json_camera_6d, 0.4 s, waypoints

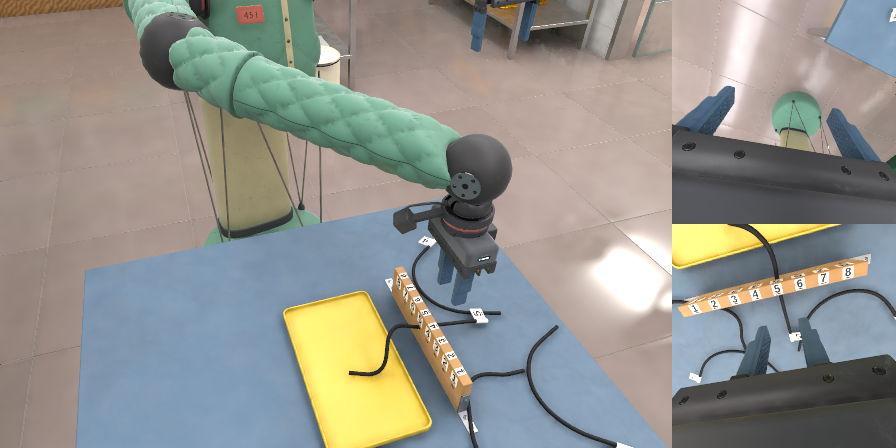R 173 93 808, 0 77 63, -31 -60 73, 34. L 325 -365 1069, 0 77 63, -89 29 -36, 110. Camera 692, 0 -78 -63
{"right": {"position": [0.173, 0.093, 0.808], "rotation": [-0.950, 0.194, -0.244, -0.312, -0.602, 0.735], "gripper": 0.034}, "left": {"position": [0.325, -0.365, 1.069], "rotation": [0.462, 0.561, -0.686, -0.887, 0.292, -0.359], "gripper": 0.110}}

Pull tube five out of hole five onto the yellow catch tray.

{"right": {"position": [0.172, 0.142, 0.844], "rotation": [-0.950, 0.197, -0.243, -0.313, -0.603, 0.734], "gripper": 0.027}, "left": {"position": [0.325, -0.365, 1.069], "rotation": [0.462, 0.561, -0.687, -0.887, 0.292, -0.358], "gripper": 0.110}}
